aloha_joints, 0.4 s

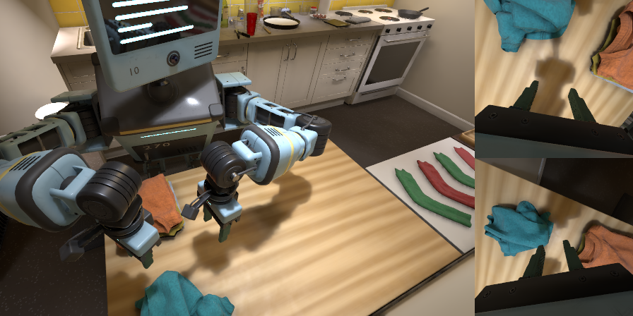R joints 143 24 -90 86 -76 99 -67, 552 -107 149, 2 -3 -100, -77 -64 0, 36. L joints 134 26 -81 98 99 -95 2, 513 66 119, 4 -11 -99, -95 -32 0, 60. Torso joints 272. Base. Camera 823 2 648, -69 25 -68, 31 95 4
[2.335, 0.448, -1.407, 1.713, 1.734, -1.659, 0.042, 0.54, 2.497, 0.417, -1.566, 1.508, -1.327, 1.734, -1.162, 0.33, 0.272, 0.000, 0.000, 0.000]

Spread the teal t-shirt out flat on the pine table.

[2.316, 0.453, -1.415, 1.661, 1.677, -1.608, 0.206, 0.54, 2.480, 0.433, -1.570, 1.587, -1.401, 1.712, -1.341, 0.33, 0.272, 0.000, 0.000, 0.000]
